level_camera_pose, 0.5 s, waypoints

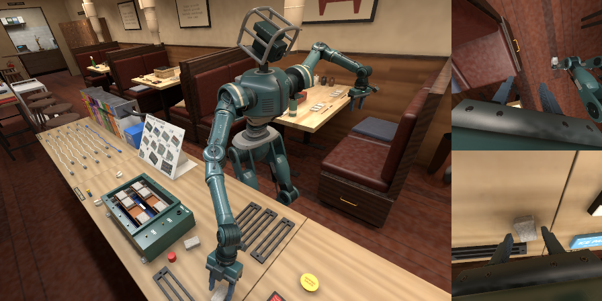R -90 781 367, -22 91 -34, 85 0 -53, 58. L 723 575 1255, 0 100 1, -96 0 -29, 52. Base. Camera 814, -5 54 84, 100 9 0
R477695342478591466585500447058 L681644564500600501404500471052 B500500500

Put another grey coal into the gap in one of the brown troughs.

R477696342
